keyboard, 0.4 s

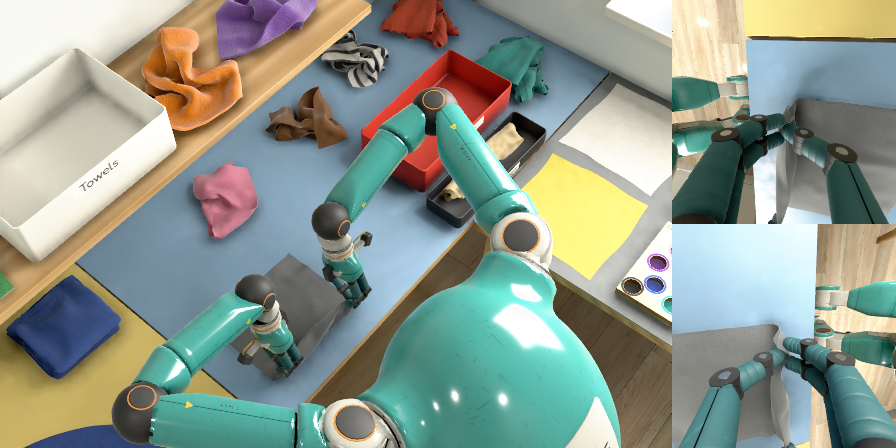R -29 1554 898, 13 98 -12, 74 -18 -65, 0, tips 0 -7 144, 12 7 146, -12 7 145. L -163 1556 751, 13 99 -10, -75 16 64, 0, tips 0 6 144, 12 -7 145, -12 -6 145. Base. Camera 1614, -3 82 57, 100 4 0

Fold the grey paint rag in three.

R> d13 r4 s11 k3 l4 L> d13 r5 s11 k3 l4
